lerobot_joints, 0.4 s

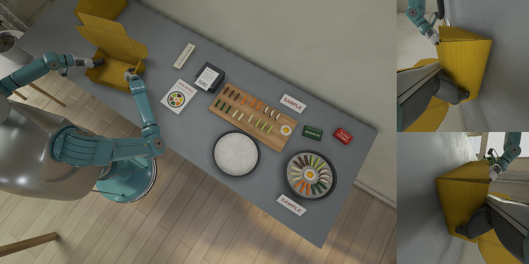R joints 23 28 -36 101 43 -38 -72, 532 -107 38, 75 0 -66, 3 100 3, 5, tips 12 33 124, 20 53 123, 1 52 126. L joints 30 38 -44 99 54 -32 -72, 543 143 43, 75 -1 -66, -1 100 -3, 14, tips 15 -41 122, 21 -71 124, 4 -69 124. Torso joints 322. Base. Camera 63 -655 1066, 24 12 -96, 31 -95 -5
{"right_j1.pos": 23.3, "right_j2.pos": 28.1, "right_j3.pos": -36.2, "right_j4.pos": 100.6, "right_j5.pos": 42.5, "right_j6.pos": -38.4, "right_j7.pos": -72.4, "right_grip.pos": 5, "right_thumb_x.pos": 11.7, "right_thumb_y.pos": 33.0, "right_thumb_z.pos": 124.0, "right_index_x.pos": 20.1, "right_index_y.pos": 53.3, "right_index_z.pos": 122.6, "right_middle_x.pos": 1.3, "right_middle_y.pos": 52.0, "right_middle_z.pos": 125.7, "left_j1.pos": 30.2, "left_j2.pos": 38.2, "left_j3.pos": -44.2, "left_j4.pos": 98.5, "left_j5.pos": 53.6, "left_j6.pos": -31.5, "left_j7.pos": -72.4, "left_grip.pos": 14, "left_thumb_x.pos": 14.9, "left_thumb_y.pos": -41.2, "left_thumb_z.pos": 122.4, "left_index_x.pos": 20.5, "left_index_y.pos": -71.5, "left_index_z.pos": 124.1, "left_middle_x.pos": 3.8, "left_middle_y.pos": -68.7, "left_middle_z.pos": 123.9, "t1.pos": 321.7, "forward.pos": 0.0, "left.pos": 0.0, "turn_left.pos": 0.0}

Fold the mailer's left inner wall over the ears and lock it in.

{"right_j1.pos": 23.3, "right_j2.pos": 28.5, "right_j3.pos": -36.4, "right_j4.pos": 100.3, "right_j5.pos": 43.3, "right_j6.pos": -36.5, "right_j7.pos": -73.7, "right_grip.pos": 0, "right_thumb_x.pos": 12.7, "right_thumb_y.pos": 52.0, "right_thumb_z.pos": 117.5, "right_index_x.pos": 20.1, "right_index_y.pos": 51.8, "right_index_z.pos": 121.7, "right_middle_x.pos": 5.6, "right_middle_y.pos": 37.3, "right_middle_z.pos": 116.9, "left_j1.pos": 29.5, "left_j2.pos": 37.4, "left_j3.pos": -45.5, "left_j4.pos": 97.2, "left_j5.pos": 52.1, "left_j6.pos": -29.4, "left_j7.pos": -74.9, "left_grip.pos": 1, "left_thumb_x.pos": 16.8, "left_thumb_y.pos": -50.9, "left_thumb_z.pos": 119.6, "left_index_x.pos": 20.5, "left_index_y.pos": -74.6, "left_index_z.pos": 124.5, "left_middle_x.pos": 3.8, "left_middle_y.pos": -67.7, "left_middle_z.pos": 123.9, "t1.pos": 321.0, "forward.pos": 0.1, "left.pos": -0.1, "turn_left.pos": 0.0}
